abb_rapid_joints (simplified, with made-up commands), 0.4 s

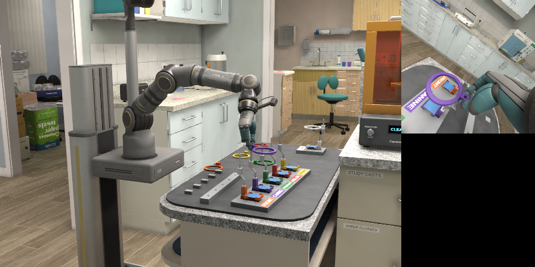R joints 25 44 28 59 -59 77 107, 599 -199 166, 19 -3 -98, -10 -99 1, 2, tips 14 28 104, 13 49 105, 5 37 53. Torso joints 476. Base. Camera 1018 -1518 481, -40 90 -19, 91 41 -1
MoveAbsJ [25.2,44.1,28.4,59.4,-59.3,77.1,106.7], v10, fine, tool0;
g_MoveTo 2.4;
Set_thumb [13.6,27.9,103.8];
Set_index [13.2,48.6,104.7];
Set_middle [5.4,37.3,53.0];
Set_torso [476.2];
Set_base [0.0,0.0,0.0];

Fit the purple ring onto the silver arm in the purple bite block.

MoveAbsJ [25.5,44.1,28.3,60.9,-59.6,75.6,107.2], v20, fine, tool0;
g_MoveTo 0.0;
Set_thumb [16.6,52.1,93.3];
Set_index [18.2,24.6,92.5];
Set_middle [5.4,38.3,53.0];
